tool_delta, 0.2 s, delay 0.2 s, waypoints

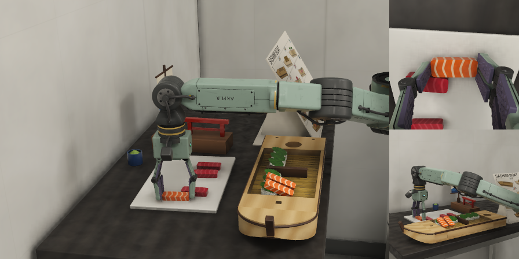R -76 621 1286, 0 100 0, -99 0 15, 66. Base. Camera 652, -2 34 94, 100 5 0

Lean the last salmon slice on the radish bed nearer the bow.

R500500493500500500499 B500500500
